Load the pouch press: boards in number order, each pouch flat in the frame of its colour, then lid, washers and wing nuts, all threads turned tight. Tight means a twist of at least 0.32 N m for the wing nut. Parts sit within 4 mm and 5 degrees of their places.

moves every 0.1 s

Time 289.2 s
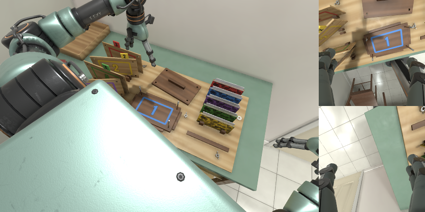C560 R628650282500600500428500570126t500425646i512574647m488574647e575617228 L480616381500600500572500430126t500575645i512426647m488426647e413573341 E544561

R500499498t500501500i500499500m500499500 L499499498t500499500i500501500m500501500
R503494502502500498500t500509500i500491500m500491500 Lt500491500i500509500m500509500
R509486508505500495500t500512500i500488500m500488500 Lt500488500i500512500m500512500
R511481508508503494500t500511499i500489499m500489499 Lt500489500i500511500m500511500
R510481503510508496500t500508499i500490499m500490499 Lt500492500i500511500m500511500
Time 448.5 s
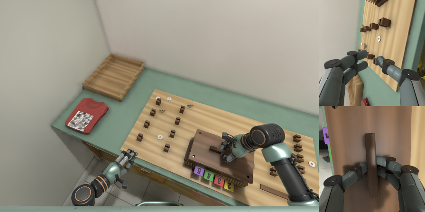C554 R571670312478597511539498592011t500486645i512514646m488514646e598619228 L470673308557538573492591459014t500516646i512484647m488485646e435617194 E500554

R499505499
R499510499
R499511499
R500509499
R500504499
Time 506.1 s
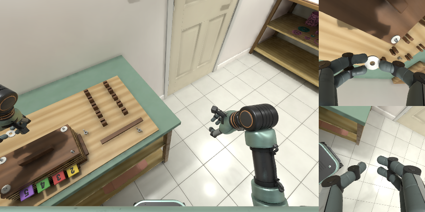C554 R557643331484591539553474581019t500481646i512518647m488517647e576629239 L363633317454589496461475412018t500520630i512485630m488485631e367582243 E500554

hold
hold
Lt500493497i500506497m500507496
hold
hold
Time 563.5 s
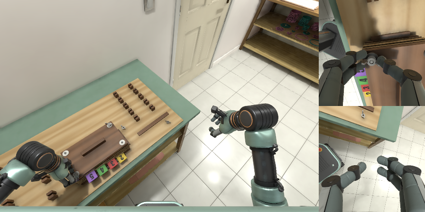C554 R557644331484591539553474581019t500481646i512518647m488517647e575629240 L409674290501600499451501587019t500519645i512483647m488482647e381600218 E500554

hold
R509502501499495497500 L501499499500500500500t500501500i500498500m500501499
R517505504498490494500 L501499499500495501500t500502500
R523508506498487493500 L501499499500491501500m500500499
R525508506497486493500 L501498499501491500500
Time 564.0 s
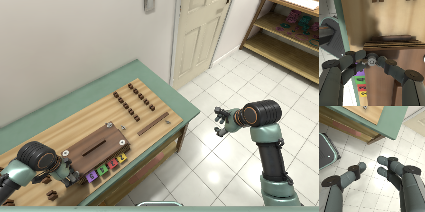C554 R564646333486593535539473588019t500481646i512518647m488517647e583627242 L409674290500600499442501581021t500520645i512481647m488482646e382601217 E500554

R523507505497487493500 L500492499501494500500
R518505505498489494500 L500485499t500502501m500499500
R510503502499494496500 L500480499t500501501
L500478499
L500480499t500499500
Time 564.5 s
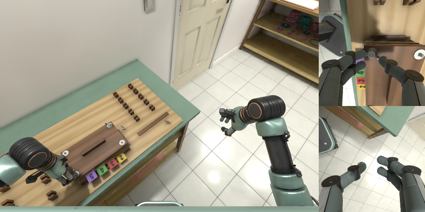C554 R570648335489595530525473593019t500481646i512518647m488517647e590624245 L409666290500600500439500579024t500522646i512481647m488481646e373591221 E500554

L500483498m500499501
L500490498
hold
hold
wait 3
B500500502
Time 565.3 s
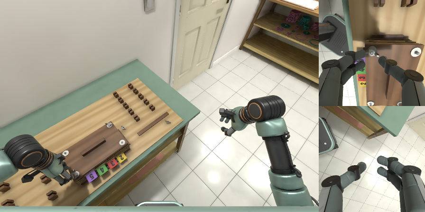C554 R570648335489595530525473593019t500481646i512518647m488517647e590624245 L409663290500600500439500579023t500521646i512481647m488480647e368582226 E500554

B499501508
B497503517
L500499499 B495505527
B493507537
B491508545
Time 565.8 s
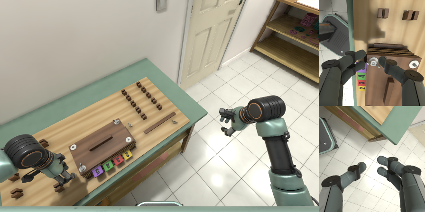C554 R570649334489595530525473593019t500481646i512518647m488517647e589624245 L409663290500600500439500579023t500521646i512481647m488480647e367582225 E500554

B490509552
B489510560
B488510566
B486511571
B485512576
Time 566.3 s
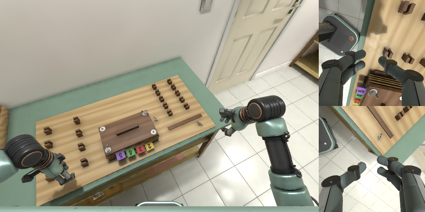C554 R570648334489595530525473593019t500481646i512518647m488517647e590624245 L409663290500600500439500579023t500521646i512481647m488480647e368582225 E500554

B485513581
B485513581
B484514586
B484514585
B484513583
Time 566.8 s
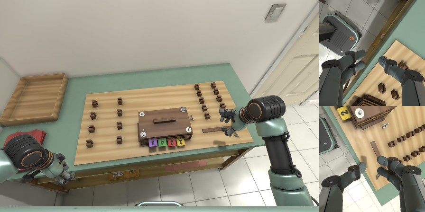C554 R570648335489595530525473593019t500481646i512518647m488517647e590624245 L409663290501600500439501579023t500521646i512481647m488480647e368582226 E500554

B484513582
B485513579
B486512573
B487511569
B488511566
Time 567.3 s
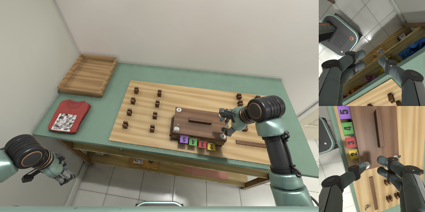C554 R570648335489595530525473593019t500481646i512518647m488517647e590624245 L409663290501600500439501579023t500521646i512481647m488480647e368582226 E500554

B489510559
B491508550
B492507542
B494506534
B496504524
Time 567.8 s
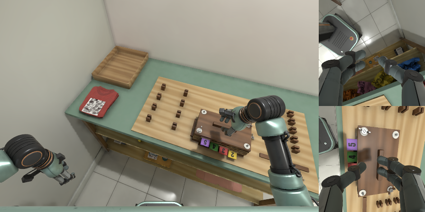C554 R570648335489595530525473593019t500481646i512518647m488517647e590624246 L409663290501600500439500579023t500521646i512481647m488480647e368582226 E500554

B497502515
hold
hold
hold
hold
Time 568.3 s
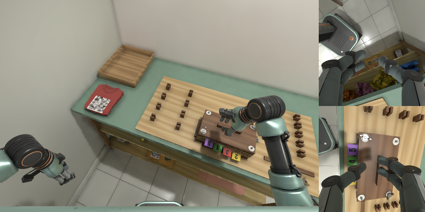C554 R570648335489595530525473593019t500481646i512518647m488517647e589624245 L409663290500600500439500579023t500521646i512481647m488480647e368582226 E500554

hold
hold
R510503501499495499500
R521507505497489497500
R530510508496485496500
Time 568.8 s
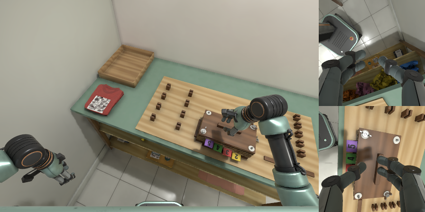C554 R574650336489595528518475595019t500481646i512518647m488517647e594622247 L409663290500600500439500579023t500521646i512481647m488480647e368582226 E500554

R533511508496484496500
R534511508496483496500
R533511508496483496500
R533511508496482495500
R532512508497483495500
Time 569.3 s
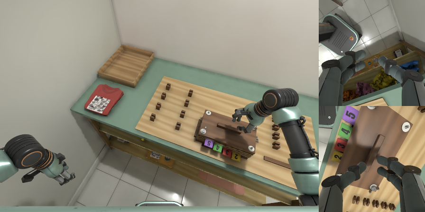C554 R591656340489598516486482597019t500481646i512518647m488517647e603616253 L409663290500600500439500579023t500521646i512481647m488480647e368582226 E500554

R532512508496483495500
R532512508496483495500
R533511508496482495500
R533511508496482495500
R533511509496483495500
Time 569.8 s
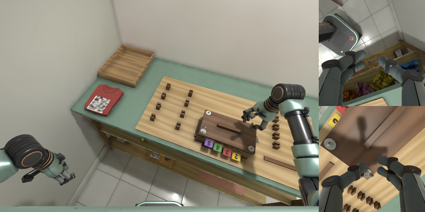C554 R609663345494600506455492589019t500481646i512518647m488517647e604613262 L409663290500600500439500579023t500521646i512481647m488480647e368582226 E500554

R531512508496483495500
R527510507497485495500
R521507505498488496500
R512503502
R504500500500498499500
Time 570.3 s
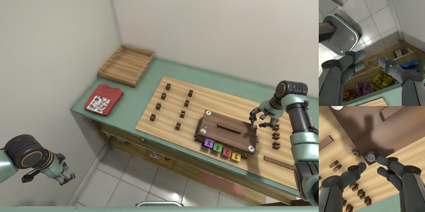C554 R621668348500600500435500576019t500481646i512518647m488517647e603610271 L409663290500600500439500579023t500521646i512481647m488480647e367582225 E500554

hold
hold
hold
hold
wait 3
R500503498500502500500
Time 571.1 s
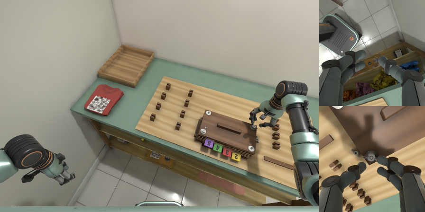C554 R621668348500600500435500576019t500481646i512518647m488517647e603610271 L409663290500600500439500579023t500521646i512481647m488480647e368582226 E500554

R500507498500504500500
R500509498
R500509499
R500509499
R500508499500501500500
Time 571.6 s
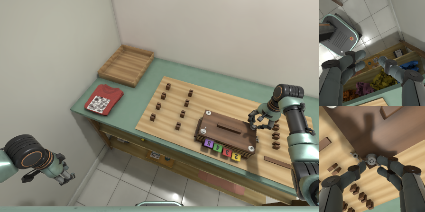C554 R621673348500600500438500578019t500481646i512518647m488517647e601611271 L409663290500600500439500579023t500521646i512481647m488480647e368582226 E500554

R500504499500506500500
R500501499500511500500
R501500498500515500500
R500500498500518500500
R500500497500519500500
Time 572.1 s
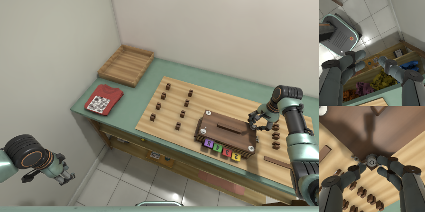C554 R621674348500600500455500589019t500481646i512518647m488517647e601611271 L409663290500600500439500579023t500521646i512481647m488480647e367582226 E500554

R500499497500520500500
R499499497501520500500
R499500498500520500500
R499500498500520500500
R499499498500520500500
